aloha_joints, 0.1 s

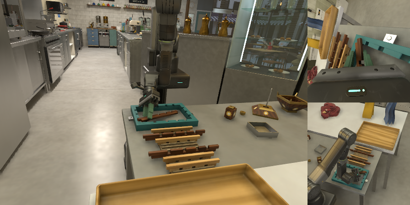R joints 21 70 117 -4 -63 55, 490 -216 14, 79 -23 -57, -61 -42 -68, 27. Torso joints 481. Base. Camera 1187 -381 396, -89 24 -39, 24 97 6
[0.362, 1.228, 2.048, -0.078, -1.098, 0.953, 0.25, 0.481, 0.000, 0.000, 0.000]

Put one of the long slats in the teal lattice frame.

[0.362, 1.227, 2.048, -0.078, -1.096, 0.953, 0.22, 0.481, 0.000, 0.000, 0.000]
